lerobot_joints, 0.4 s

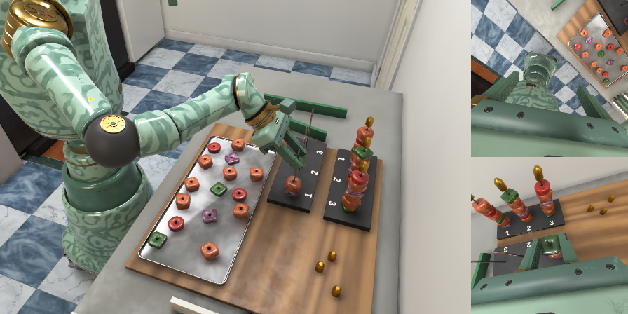R joints 65 61 -69 101 55 -84 -79, 587 -424 969, 61 -35 -71, -50 -87 -1, 35. L joints 132 1 -87 88 164 -115 127, 342 -67 1237, 0 0 -100, 0 -100 0, 110. Torso joints 347. Base. Camera 340 -984 1539, 12 71 -69, 98 -17 0
{"right_j1.pos": 64.8, "right_j2.pos": 61.3, "right_j3.pos": -68.5, "right_j4.pos": 100.9, "right_j5.pos": 55.2, "right_j6.pos": -84.4, "right_j7.pos": -79.1, "right_grip.pos": 32, "left_j1.pos": 132.1, "left_j2.pos": 1.2, "left_j3.pos": -87.5, "left_j4.pos": 88.2, "left_j5.pos": 163.8, "left_j6.pos": -114.9, "left_j7.pos": 127.1, "left_grip.pos": 100, "t1.pos": 346.6, "forward.pos": 0.0, "left.pos": 0.0, "turn_left.pos": 0.0}

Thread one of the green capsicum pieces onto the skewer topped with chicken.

{"right_j1.pos": 59.8, "right_j2.pos": 58.9, "right_j3.pos": -70.5, "right_j4.pos": 96.6, "right_j5.pos": 47.3, "right_j6.pos": -77.6, "right_j7.pos": -77.7, "right_grip.pos": 30, "left_j1.pos": 132.1, "left_j2.pos": 1.2, "left_j3.pos": -87.5, "left_j4.pos": 88.2, "left_j5.pos": 163.9, "left_j6.pos": -114.9, "left_j7.pos": 127.1, "left_grip.pos": 100, "t1.pos": 346.6, "forward.pos": 0.1, "left.pos": 0.1, "turn_left.pos": 0.0}
